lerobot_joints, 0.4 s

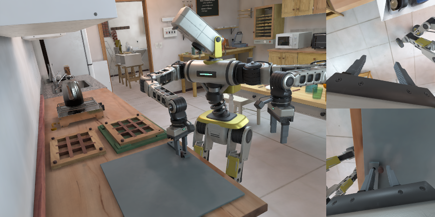R joints 88 -2 -99 71 91 -81 -12, 446 77 42, 0 0 -100, 100 -7 0, 32. L joints 80 102 -74 126 -85 94 -25, 280 416 132, 0 0 -100, -76 -65 0, 80. Torso joints 455. Base. Camera 1136 668 544, -68 -66 -32, -67 73 -10
{"right_j1.pos": 88.2, "right_j2.pos": -2.3, "right_j3.pos": -99.0, "right_j4.pos": 71.1, "right_j5.pos": 91.3, "right_j6.pos": -80.9, "right_j7.pos": -12.3, "right_grip.pos": 30, "left_j1.pos": 80.2, "left_j2.pos": 101.6, "left_j3.pos": -74.4, "left_j4.pos": 125.6, "left_j5.pos": -84.8, "left_j6.pos": 93.7, "left_j7.pos": -25.2, "left_grip.pos": 73, "t1.pos": 454.9, "forward.pos": 0.0, "left.pos": 0.0, "turn_left.pos": 0.0}

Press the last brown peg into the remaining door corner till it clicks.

{"right_j1.pos": 88.2, "right_j2.pos": -2.3, "right_j3.pos": -99.0, "right_j4.pos": 71.1, "right_j5.pos": 91.3, "right_j6.pos": -80.9, "right_j7.pos": -12.3, "right_grip.pos": 0, "left_j1.pos": 80.2, "left_j2.pos": 101.6, "left_j3.pos": -74.4, "left_j4.pos": 125.6, "left_j5.pos": -84.8, "left_j6.pos": 93.7, "left_j7.pos": -25.2, "left_grip.pos": 73, "t1.pos": 454.9, "forward.pos": 0.0, "left.pos": 0.0, "turn_left.pos": 0.0}
